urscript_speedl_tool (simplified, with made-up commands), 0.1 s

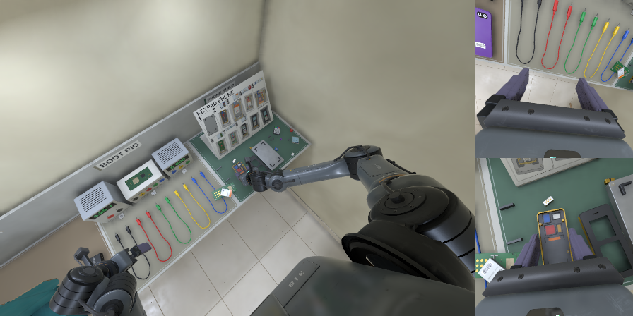R 28 872 308, -32 81 49, 84 0 54, 57. L -341 664 -70, 0 99 16, 71 -11 70, 94. Base. Head -40 66. Camera 891, 0 91 41, 100 0 0

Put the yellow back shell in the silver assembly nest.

right: speedl(in_tool([0.041, 0.000, -0.057, 0.00, 0.00, 0.00]), a=5)
right: rq_move(108)
left: speedl(in_tool([0.000, 0.000, 0.000, 0.00, 0.00, 0.00]), a=5)
left: rq_move(0)
set_base([0.000, 0.000, 0.00])
set_head([0.00, 0.00])
